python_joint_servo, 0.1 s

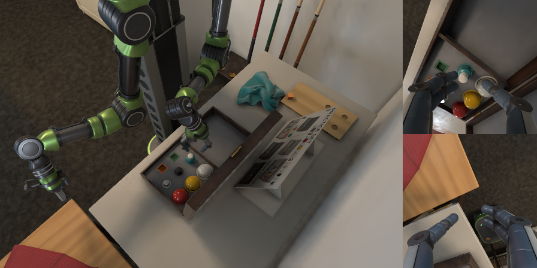R joints 102 9 102 41 -101 110, 62 -671 132, 0 0 -100, -94 34 0, 42, tips 0 -30 145, 12 29 146, -12 29 146. L joints -71 14 93 -37 -104 -85, 294 -219 110, 0 -16 -99, 85 52 -9, 42, tips 0 30 145, 12 -29 146, -12 -29 146. Torso joints 690. Base. Camera 683 -572 1120, -35 36 -86, 74 67 -3
right.servo_j([1.772, 0.164, 1.776, 0.708, -1.756, 1.921])
right.gripper.move(0.042)
right.move_thumb(0.000, -0.030, 0.145)
right.move_index(0.012, 0.029, 0.146)
right.move_middle(-0.012, 0.029, 0.146)
left.servo_j([-1.232, 0.236, 1.622, -0.645, -1.816, -1.485])
left.gripper.move(0.042)
left.move_thumb(0.000, 0.030, 0.145)
left.move_index(0.012, -0.029, 0.146)
left.move_middle(-0.012, -0.029, 0.146)
torso.move(0.690)
base.move(0.000, 0.000, 0.000)

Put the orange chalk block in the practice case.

right.move_index(0.012, 0.029, 0.147)
right.move_middle(-0.012, 0.029, 0.147)
left.servo_j([-1.123, 0.036, 1.879, -0.516, -1.843, -1.146])
left.gripper.move(0.043)
left.move_thumb(0.000, 0.030, 0.146)
left.move_middle(-0.012, -0.028, 0.146)
